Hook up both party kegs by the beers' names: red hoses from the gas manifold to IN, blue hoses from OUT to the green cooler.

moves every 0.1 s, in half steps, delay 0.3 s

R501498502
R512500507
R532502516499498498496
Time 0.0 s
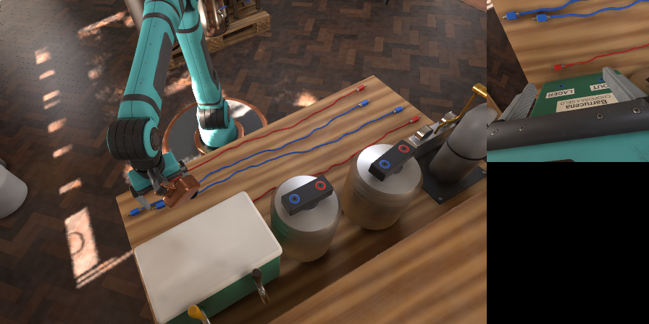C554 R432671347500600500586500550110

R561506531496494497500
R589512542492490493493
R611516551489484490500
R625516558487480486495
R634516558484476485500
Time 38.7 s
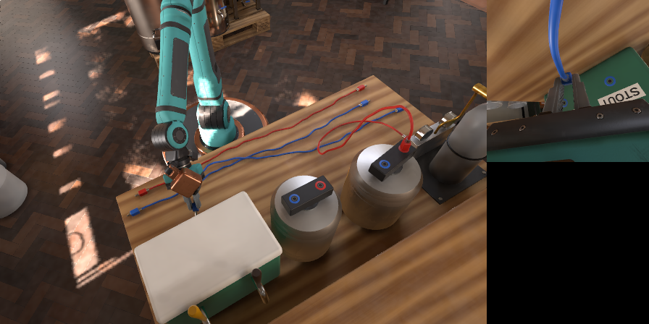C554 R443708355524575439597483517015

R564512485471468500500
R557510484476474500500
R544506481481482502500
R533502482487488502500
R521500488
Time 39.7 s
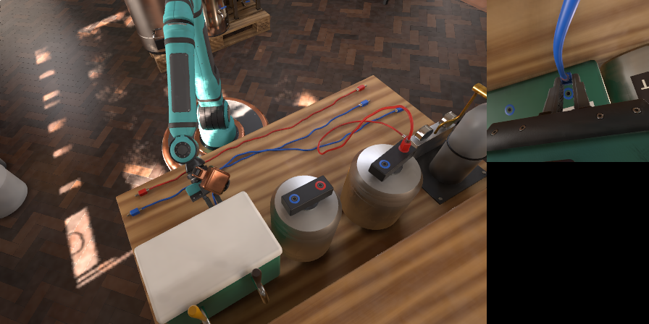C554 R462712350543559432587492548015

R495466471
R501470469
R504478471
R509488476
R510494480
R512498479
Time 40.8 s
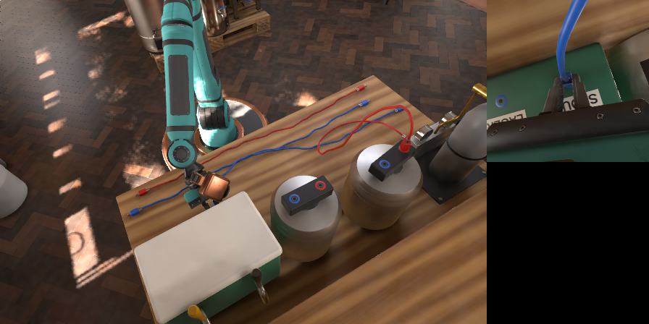C554 R463707342544559432587491548015

hold
hold
hold
hold
R507500488
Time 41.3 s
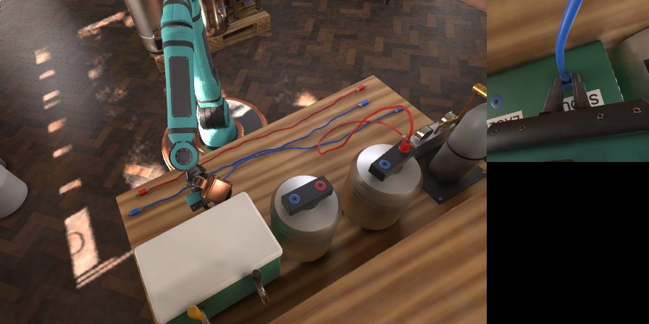C554 R464707339543560432587491548015

R504498494
R500498500
R498496505
R498496505
R498496505497500499500
hold
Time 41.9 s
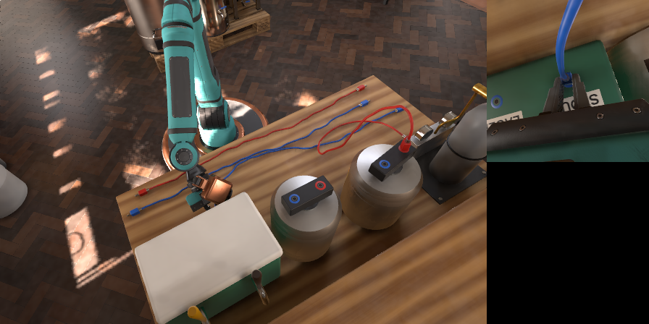C554 R464707339543559432587491548015

hold
R498496505499500498521
hold
hold
hold
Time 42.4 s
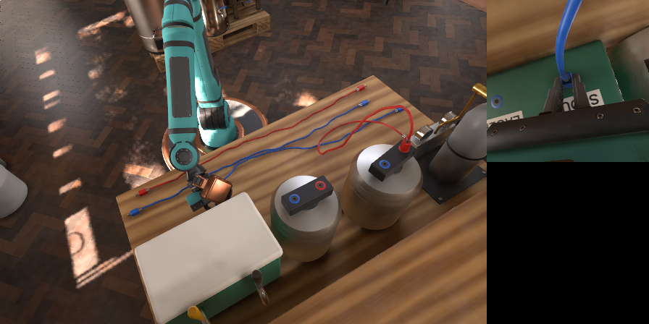C554 R464707339543559431588491547015

R500496504
R495486518
R493472537499498503500
R502456565500494504500
R518446589499488507500
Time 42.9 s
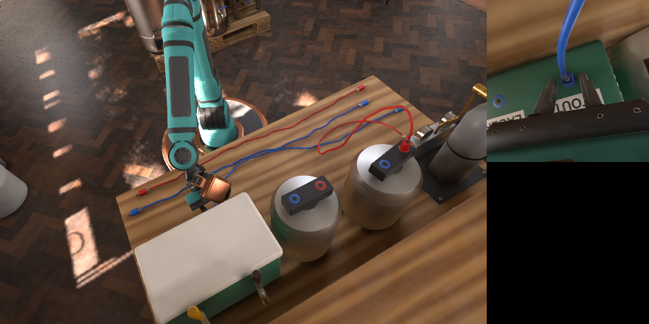C554 R464707340543558431588491547036

R546448602501482511500
R570454606500478513500
R593464602500476513500
R605472599500474513500
R613478593500472513500
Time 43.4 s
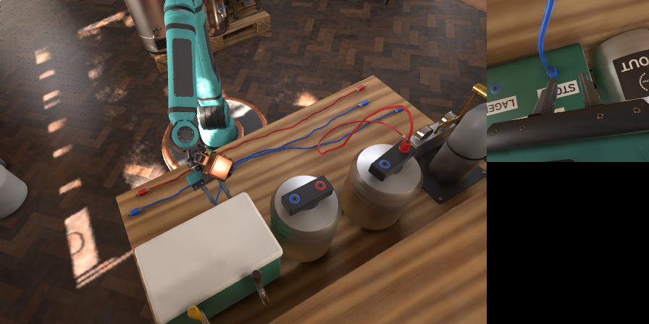C554 R467698354545560434584495553036

R617480588499470512500
R619480587499470512500
R619480587500468509500
R616476591500468509500
R615474594499468507500
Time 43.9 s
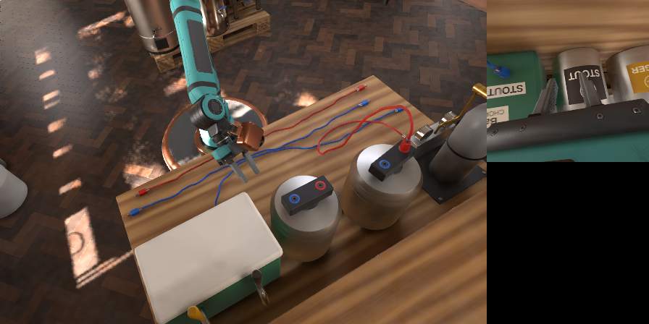C554 R491693375551565443572504569036

R611470598498468505500
R607466600498468505500
R603462604497468504500
R599456606497468504500
R594454610498468501500
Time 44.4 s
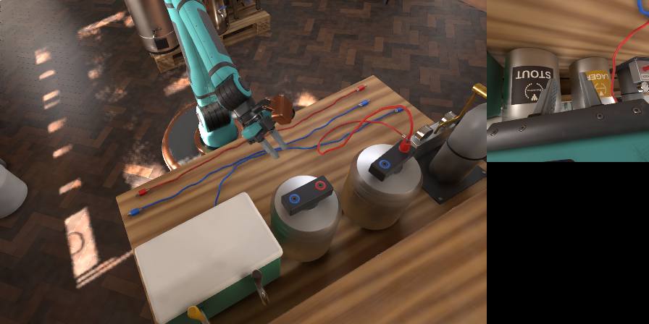C554 R514688394558567454555509583036

R591452612500468500497
R594454613500468500500
R596456609500466500500
R605468605501464502500
R611478598503464501500
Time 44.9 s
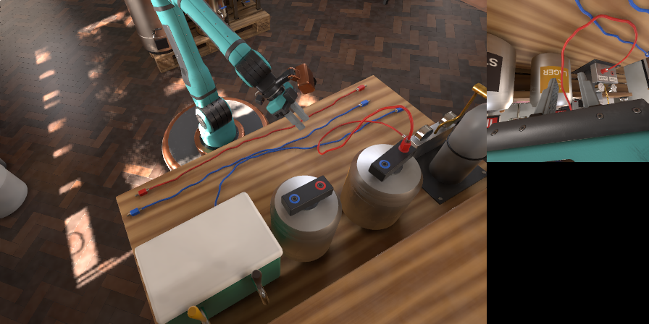C554 R531680413564568465538511592033

R621492591504464503500
R625504582505462502500
R632516572505462502500
R634526563505462502500
R634534554507464501500
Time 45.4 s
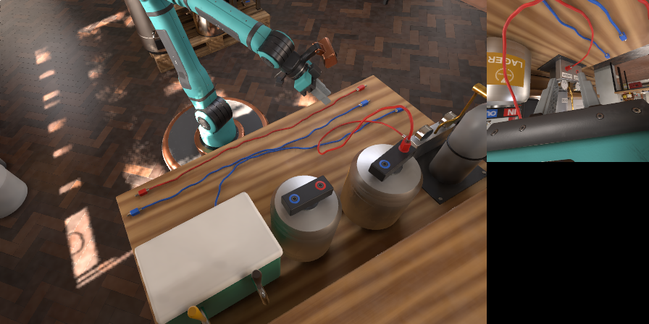C554 R555676435570570483513511599033

R635540546508464503500
R634546540509466500500
R633550538509466500500
R632556535508468498500
R628558532508470498500
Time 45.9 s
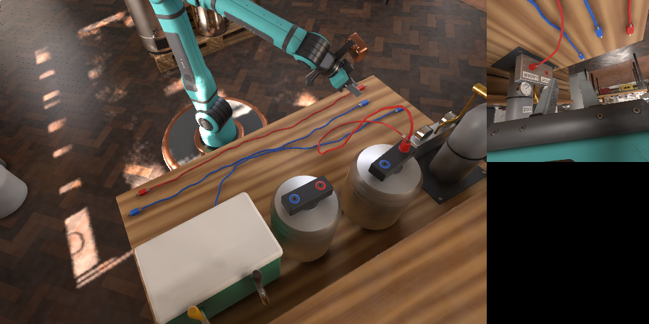C554 R582683446570572504488507599033

R622562528508472498500
R614564525507476497500
R595562519507482497500
R575558513505486496500
R551546509
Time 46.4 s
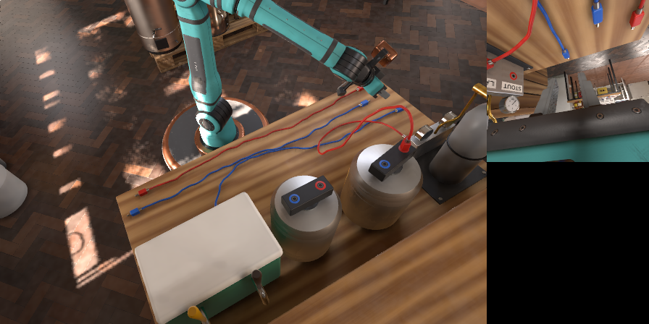C554 R608695452567571521468502595033

R531534505
R517518503
hold
R500500500
hold
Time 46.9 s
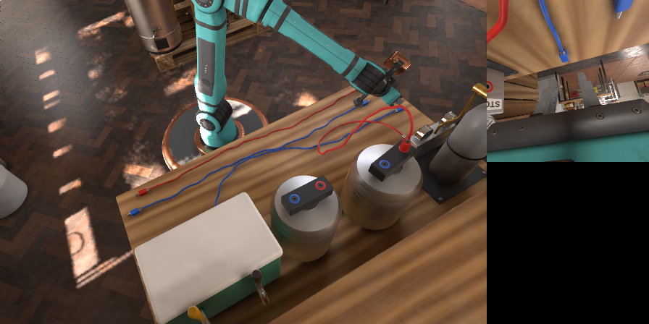C554 R619704454567570527462501593033

hold
R498498501
R500500500
R506510504
R516524506
R525542510
R532554511503500501500
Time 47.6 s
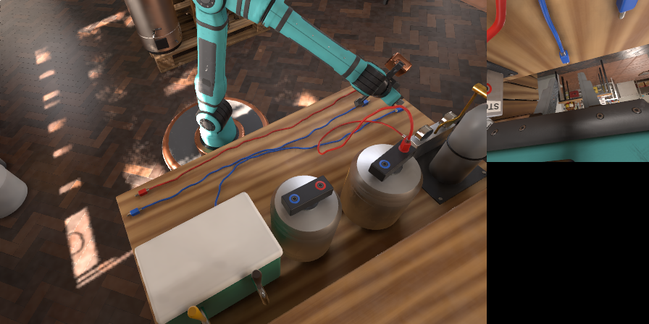C554 R620706454567569527462501593033

R530556512
R528554511
R520540508
R512530506
hold
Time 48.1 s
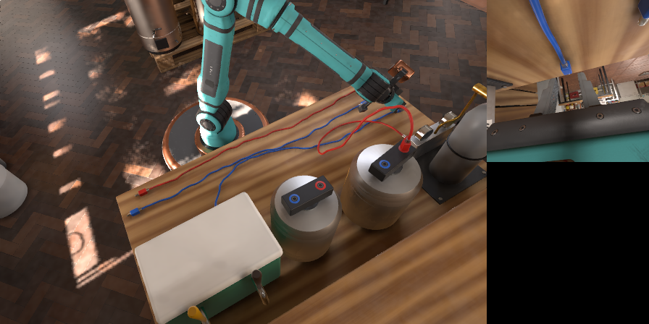C554 R626716456566570528462500593033

R501506502
hold
hold
R498496501500500500466
hold
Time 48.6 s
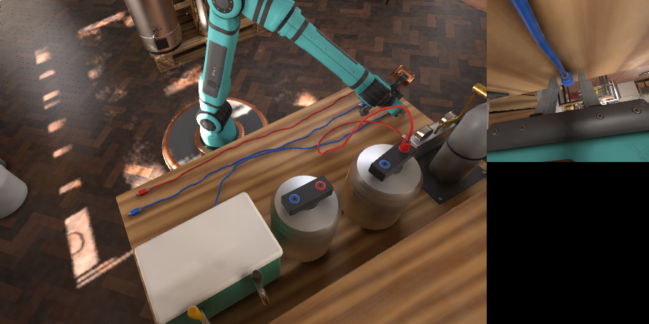C554 R628720457566569528462499593033

hold
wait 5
R496496500
hold
hold
hold
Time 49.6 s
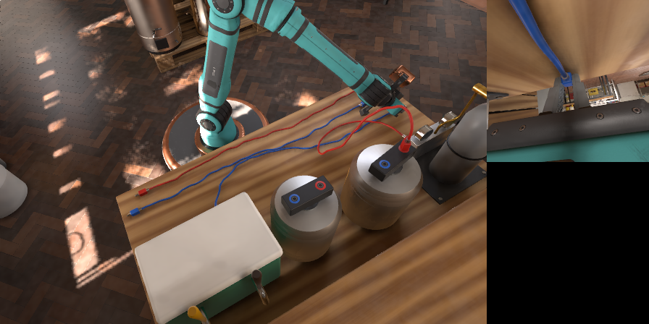C554 R628720457566570528462499593015

hold
R485488516
R471476532
R449458555497500499500
R432442572
R420432583496500502500
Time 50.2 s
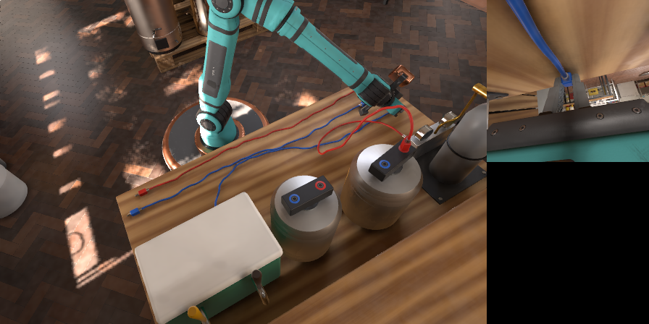C554 R626719459566570528462499593015

R409424583495498503500
R402420578493496503500
R397416567488496503500
R391414550485496505500
R388410531481494507500
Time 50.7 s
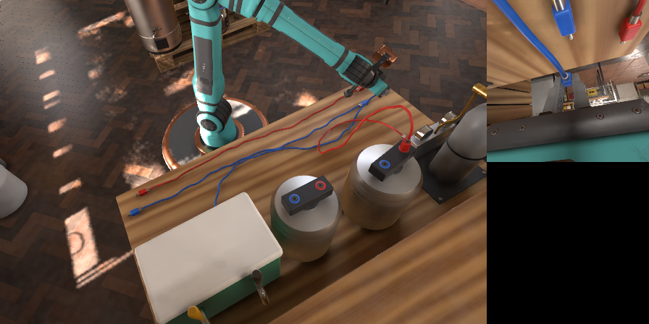C554 R610706474566571526462502592015

R385410501476492509500
R388412474470490512500
R396418439465490515500
R403426413463488515500
R416436389461488516500
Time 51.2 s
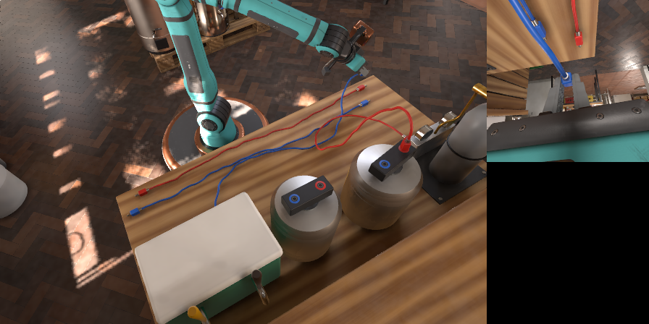C554 R588689479562577518457513589015

R425444376462486518500
R433450368462486518500
R436454365463486520500
R436454365463486520500
R436454365463486520500
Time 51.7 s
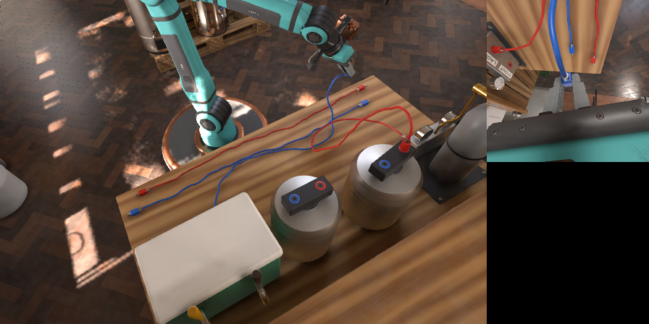C554 R571676458552585503447530579015

R434454365464486522500
R431454364466488521500
R429456365466488523500
R427456366467488524500
R424460368468488526500
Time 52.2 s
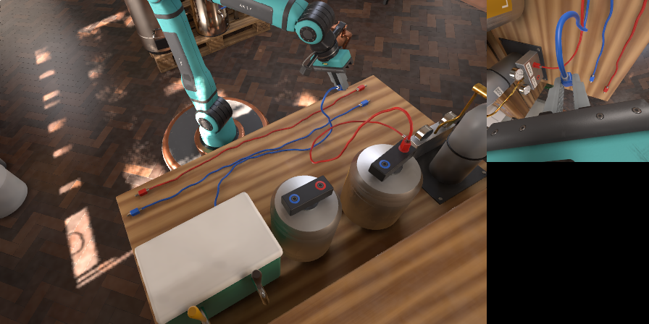C554 R558667431541590486435540564015

R420460370470488525500
R422460369471490527500
R424460368472490529500
R429458365473490531500
R430458363473490533500
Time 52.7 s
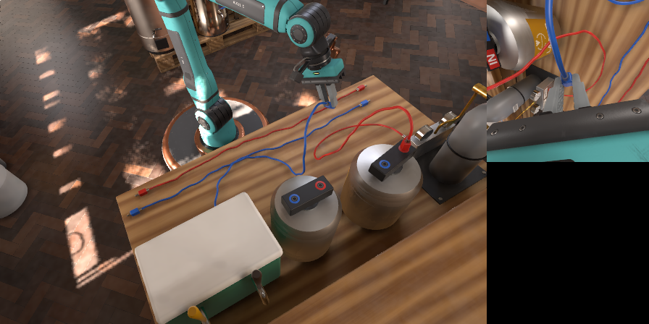C554 R543659404528591469423540549015

R434456361473490533500
R435456363473490533500
R437456362474490534500
R437456362474490534500
R438458361475492536500
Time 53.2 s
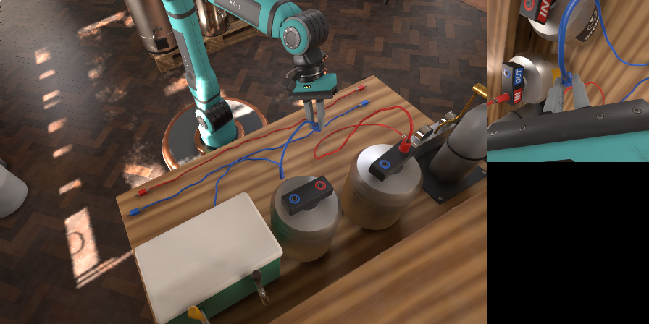C554 R530650376512588454412531537015

R438460361475492536500
R438468361477492535500
R441480366479492534500
R449498385481492529500
R460516406483494526500
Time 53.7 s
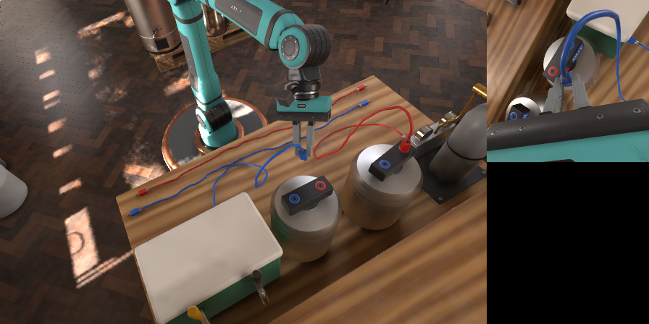C554 R517642349495580440405514527015

R474526437
R485530465494498510500
R493520486
hold
hold
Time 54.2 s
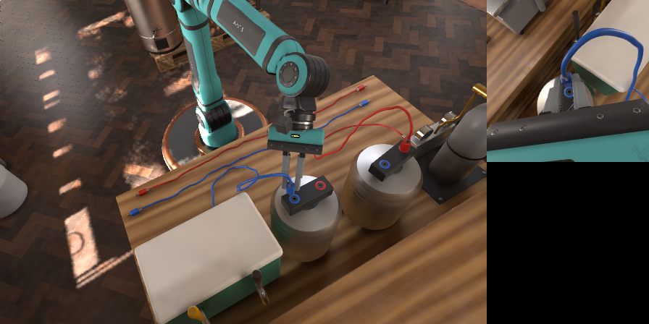C554 R510644331486572433403502523015

R500502500
hold
hold
hold
hold
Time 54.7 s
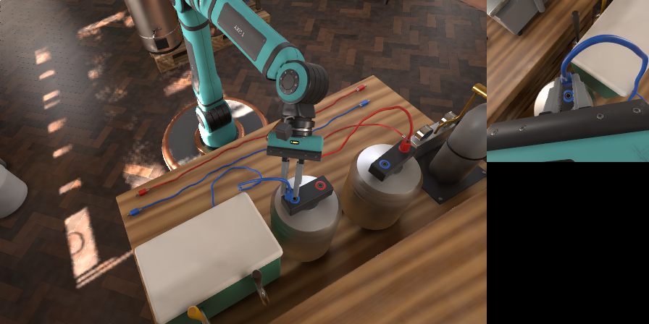C554 R509646330485572432403501522015

R501498502
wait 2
R509504514501500502500
R518512525
R522522527499500503500
R517526523
R509526514
R504524509
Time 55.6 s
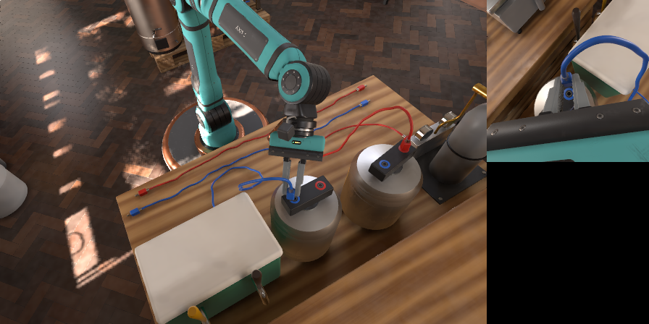C554 R511648332484572432403500522015

R500524504
R499524503
R498530501
R499536498
R498538496
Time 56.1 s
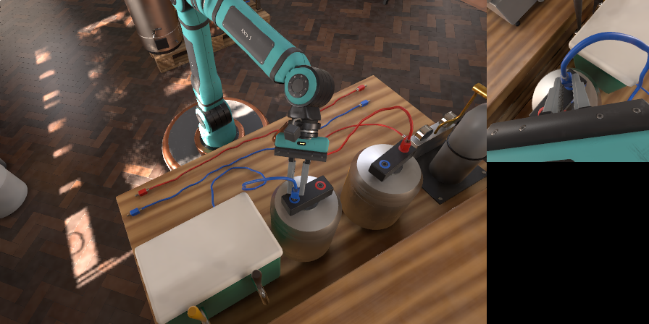C554 R513653334484571432403500523015

R498542496
R497542495
R498536496
hold
R498536496508500498500
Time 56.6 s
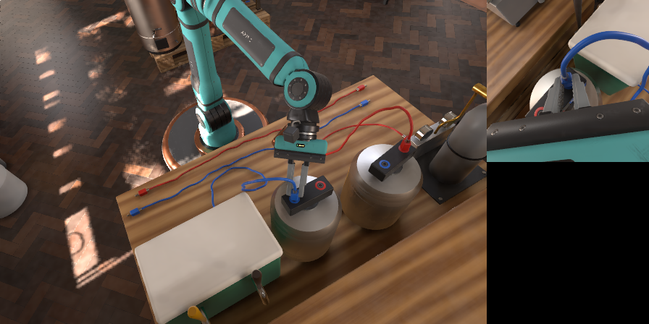C554 R513656334484569430403500522015

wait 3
R499522498
R500508500
R500500500
R501494502
R499492503
hold
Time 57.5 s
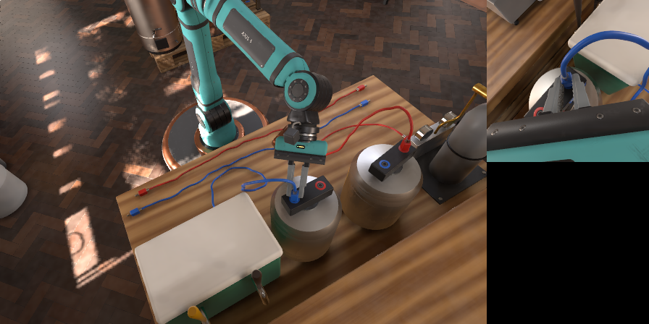C554 R513656334484570431403500522015

hold
R499492503500500500521
hold
hold
hold
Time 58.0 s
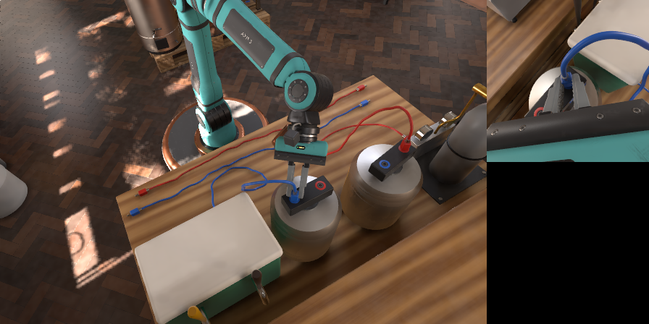C554 R513656334484572432403499523015

R500496504
R500484518498502496500
R497468537497506493500
R479460559495520480500
R456460574492534464500
R432476572488548451500
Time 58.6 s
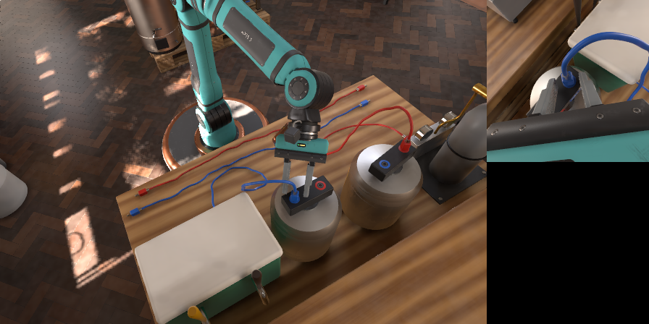C554 R513654335484572432403500523036

R417494564486554442500
R408514548487558440500
R405526538488560437500
R402532531488560437500
R401536529488562437500
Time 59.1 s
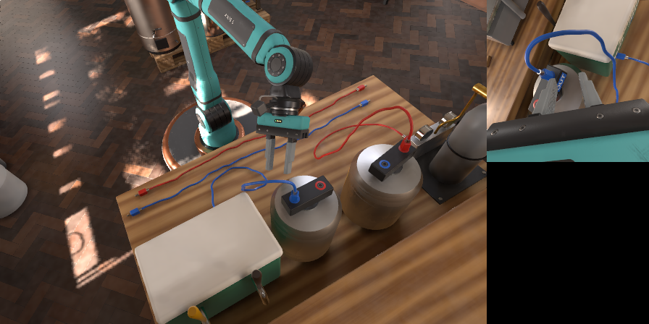C554 R501650349486571431420533550036

R400538528487562440500
R401540525487564440500
R400542523488564442500
R399544521486564442500
R399546519484566443500
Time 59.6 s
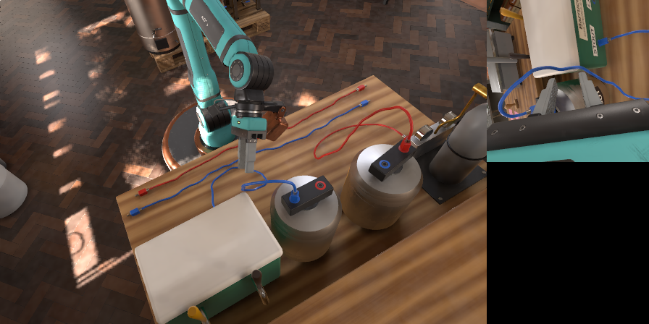C554 R481657354487571431469564571036

R399546517483566446500
R400548514481568447500
R400548512482568449497
R399550511479570450500
R398550509478572453500
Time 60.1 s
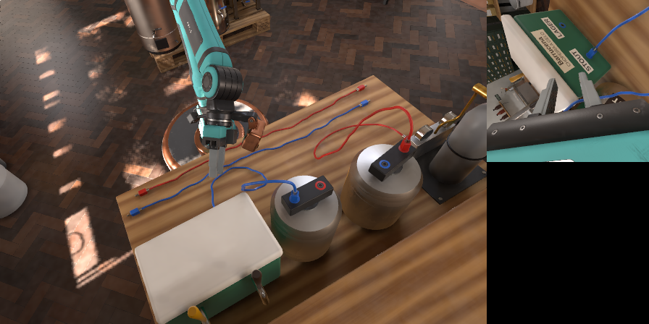C554 R462666357484570430524571566036

R401548510477572456500
R401546511477574456500
R403544515476574458500
R406542516477576460500
R407538518476576463500
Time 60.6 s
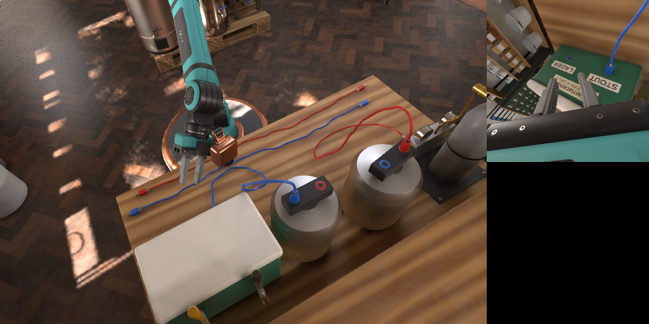C554 R440677359471567431576560526033

R407536520475578466500
R409532523473578471500
R412528524472580474500
R413528526469580477500
R412532524468580480500
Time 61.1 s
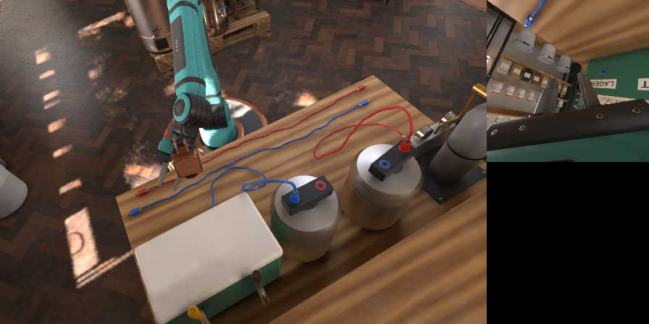C554 R421686362454566440589536472033

R410540521465578483500
R411550513464574489500
R418558504468560493500
R433562494476544496500
R451554490486526498500
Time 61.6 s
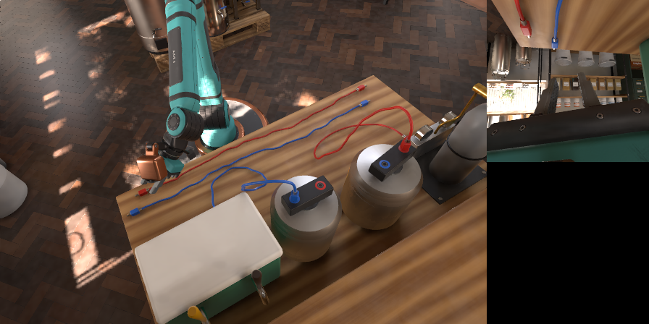C554 R403694367435562456563511423033

R471540490491514500500
R484522494
hold
hold
hold
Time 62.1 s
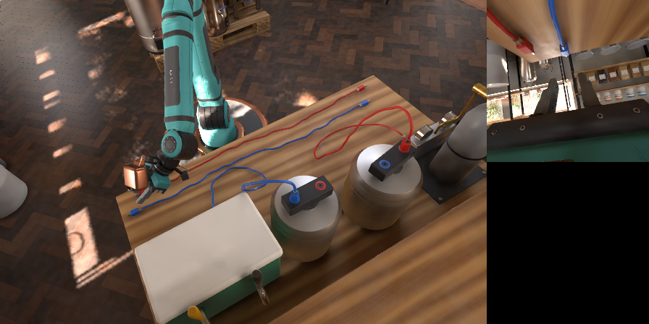C554 R393704365428559463546500411033

hold
R494510496
R485526492
R476544487500502500500
R470556483
R471560485
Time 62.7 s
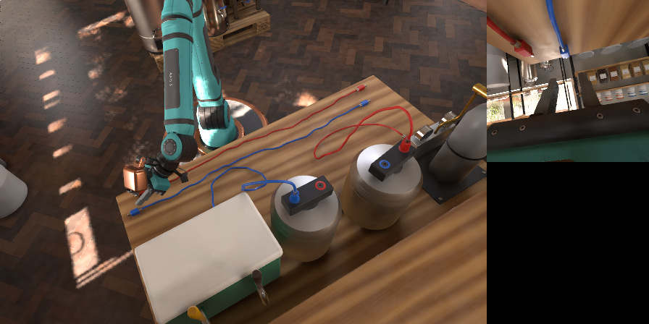C554 R392705364428559463546500411033

R472556489
R480544492
R487530495
hold
hold
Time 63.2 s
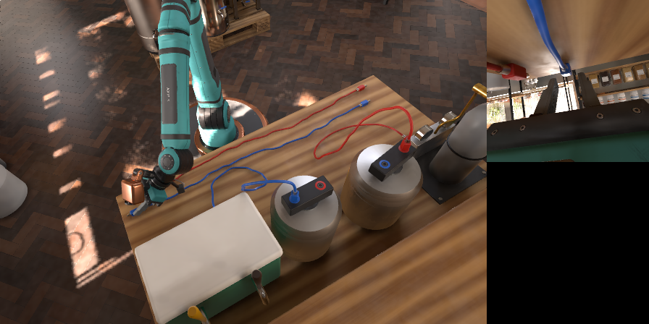C554 R386717361428559463545500411033

hold
hold
R501498502500500500466
hold
hold
hold
